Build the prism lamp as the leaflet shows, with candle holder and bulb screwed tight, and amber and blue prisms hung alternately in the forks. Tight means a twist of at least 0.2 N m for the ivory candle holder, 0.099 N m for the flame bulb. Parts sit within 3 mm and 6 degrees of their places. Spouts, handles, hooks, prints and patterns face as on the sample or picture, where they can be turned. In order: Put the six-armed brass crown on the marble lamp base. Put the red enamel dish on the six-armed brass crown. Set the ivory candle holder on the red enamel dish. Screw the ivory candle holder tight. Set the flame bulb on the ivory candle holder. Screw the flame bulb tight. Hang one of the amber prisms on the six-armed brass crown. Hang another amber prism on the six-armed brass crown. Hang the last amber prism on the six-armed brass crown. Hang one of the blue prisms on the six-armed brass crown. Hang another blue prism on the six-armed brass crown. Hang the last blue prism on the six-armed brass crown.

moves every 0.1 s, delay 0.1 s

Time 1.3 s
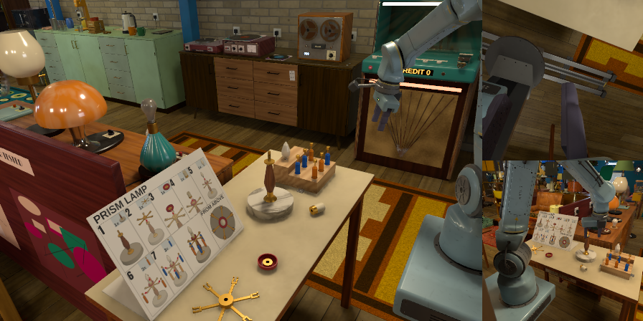C528 R597609509481598507504493600052e635516441

R448501491500498504500
R447502489500497504500e491504514
R448503487499497504500
R451505485499497504500
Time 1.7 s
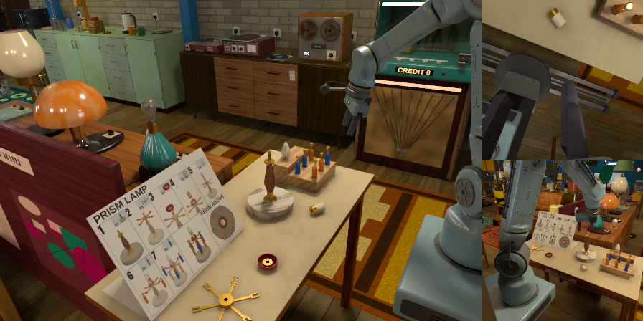C528 R574610504475597505500494600052e630518446

R451508482500497504500
R453511479499497504500
R456513476499497505500
R458516473499497505500
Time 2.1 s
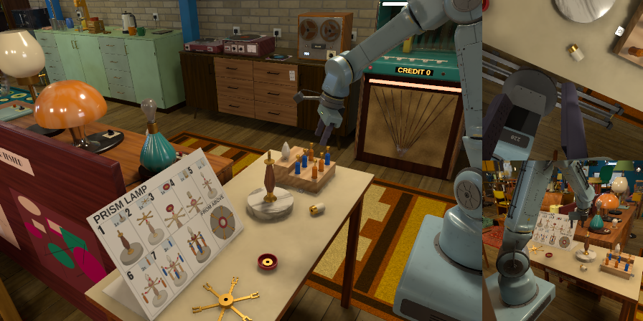C528 R553614496469595503496496600052e623520452

R461519471499497504500e480508511
R463521469499497504500e478509510
R466523467499497504500e476509507
R469525464500497504500e473510504
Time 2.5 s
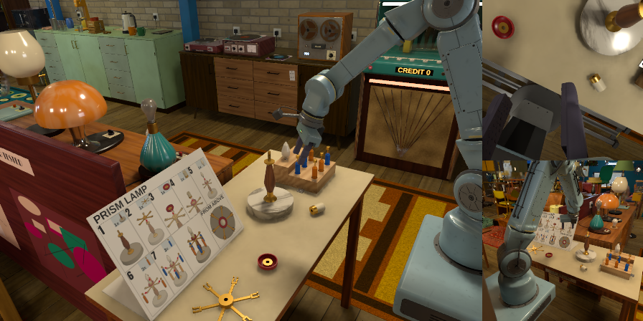C528 R535622483463593500492497600052e614524457

R472526464500498504500
R474527464499498504500
R474528463498497504500
R475528463499497504500
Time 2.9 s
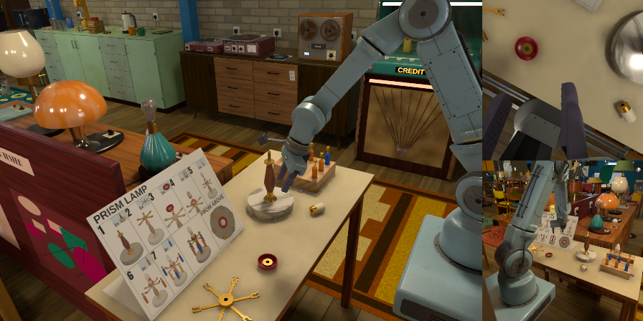C528 R522634467458591498489497599052e601528457

R475528463499497504500
R475527463499497504500
R474529463499497504500
R475528463499497503500
